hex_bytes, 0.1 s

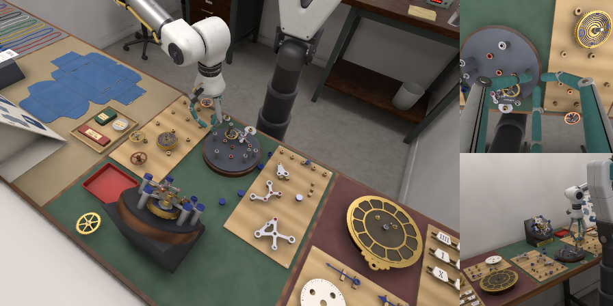R -17 598 569, 2 100 0, -52 1 86, 18, tips 0 -15 200, 13 8 199, -13 8 200. Camera 1547, 6 79 61, 100 -8 0

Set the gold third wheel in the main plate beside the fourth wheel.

8F1887803800800800E58800800800800800800800800800
